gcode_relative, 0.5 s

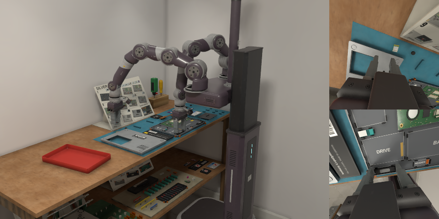R 218 112 33, 0 -1 -100, -1 -100 1, 65. L 521 353 91, 1 0 -100, 15 -99 0, 34. Base. Camera -928 1764 785, 58 -76 -30, -80 -61 0

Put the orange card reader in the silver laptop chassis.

T1 G91 G1 X41.1 Y-76.4 Z30.7 A-0.1 B0.4 C-0.3 S54.8
